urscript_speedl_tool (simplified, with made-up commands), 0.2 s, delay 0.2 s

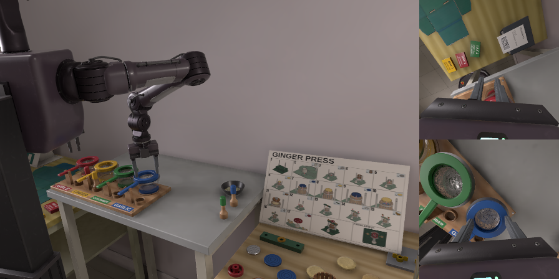R -285 542 1194, 0 100 0, 95 0 30, 70. L -673 524 1464, 0 100 0, 88 0 47, 24. Base. Camera 636, -2 33 94, 100 7 0

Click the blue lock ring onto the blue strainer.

right: speedl(in_tool([0.004, 0.006, -0.053, 0.00, 0.00, 0.00]), a=5)
right: rq_move(93)
left: speedl(in_tool([0.005, 0.006, 0.004, 0.01, 0.00, 0.00]), a=5)
left: rq_move(200)
set_base([0.000, 0.000, 0.00])
